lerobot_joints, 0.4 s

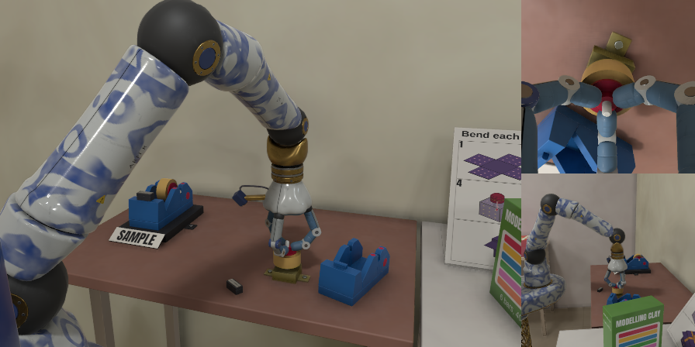R joints 87 33 40 98 -25 57 2, 311 -402 54, 0 -1 -100, 77 -64 1, 12, tips 0 -15 130, 12 7 130, -12 6 130. Torso joints 474. Base. Camera -445 -171 449, 93 -22 -29, -23 -97 0
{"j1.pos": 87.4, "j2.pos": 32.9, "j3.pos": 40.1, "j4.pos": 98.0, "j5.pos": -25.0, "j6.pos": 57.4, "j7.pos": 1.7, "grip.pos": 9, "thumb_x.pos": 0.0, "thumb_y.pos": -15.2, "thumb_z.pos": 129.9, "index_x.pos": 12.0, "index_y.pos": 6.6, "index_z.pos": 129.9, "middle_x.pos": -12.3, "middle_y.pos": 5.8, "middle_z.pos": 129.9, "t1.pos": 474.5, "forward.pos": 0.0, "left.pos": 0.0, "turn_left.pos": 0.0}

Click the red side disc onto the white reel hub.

{"j1.pos": 87.2, "j2.pos": 33.5, "j3.pos": 39.7, "j4.pos": 98.2, "j5.pos": -25.1, "j6.pos": 56.9, "j7.pos": 1.8, "grip.pos": 0, "thumb_x.pos": 0.0, "thumb_y.pos": -10.8, "thumb_z.pos": 129.3, "index_x.pos": 6.2, "index_y.pos": 3.4, "index_z.pos": 128.5, "middle_x.pos": -6.2, "middle_y.pos": 3.7, "middle_z.pos": 127.5, "t1.pos": 472.9, "forward.pos": 0.0, "left.pos": 0.0, "turn_left.pos": 0.0}
